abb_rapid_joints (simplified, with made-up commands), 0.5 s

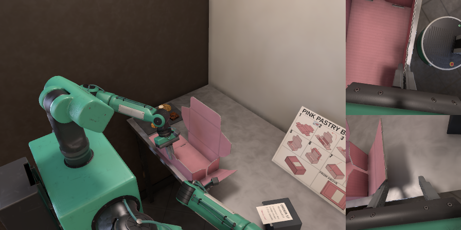R joints 66 32 -103 126 16 -84 109, 487 -57 59, 66 12 -75, -2 -99 -17, 68. L joints 62 62 -83 115 84 -64 -40, 483 246 54, -1 -34 -94, -100 -1 2, 3. Torso joints 658. Base. Camera -17 -638 1083, 41 68 -61, 83 -55 -7
T_ROB_R: MoveAbsJ [66.0,32.1,-102.6,126.4,16.2,-83.7,108.5], v10, fine, tool0;
T_ROB_R: g_MoveTo 68.0;
T_ROB_L: MoveAbsJ [62.1,62.4,-82.8,114.7,84.3,-64.3,-40.1], v10, fine, tool0;
T_ROB_L: g_MoveTo 2.7;
Set_torso [657.8];
Set_base [0.0,0.0,0.0];

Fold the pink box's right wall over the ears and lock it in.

T_ROB_R: MoveAbsJ [69.8,26.7,-95.3,126.1,29.2,-83.9,109.1], v200, fine, tool0;
T_ROB_L: MoveAbsJ [61.8,61.9,-83.3,113.9,84.4,-64.6,-40.8], v10, fine, tool0;
T_ROB_L: g_MoveTo 0.0;
Set_base [-0.1,0.0,0.0];
